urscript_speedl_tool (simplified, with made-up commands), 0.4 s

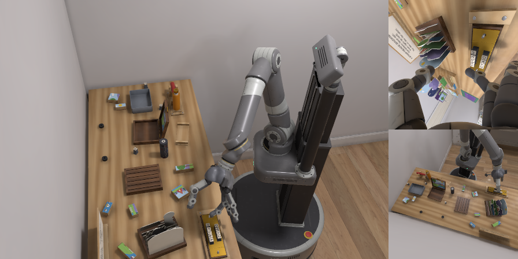R 50 1292 873, -42 72 -54, 88 47 -6, 72, tips 0 -56 176, 30 122 159, 0 39 178, -30 124 157. Base. Camera 1433, 1 71 71, 100 -1 0

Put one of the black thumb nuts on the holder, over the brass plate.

speedl(in_tool([0.163, -0.125, -0.061, 0.29, 0.07, 0.23]), a=5)
rq_move(175)
set_thumb([0.000, 0.032, 0.000])
set_index([0.000, 0.000, 0.000])
set_middle([0.000, -0.009, 0.000])
set_ring([0.000, 0.000, 0.000])
set_base([0.000, 0.000, 0.000])
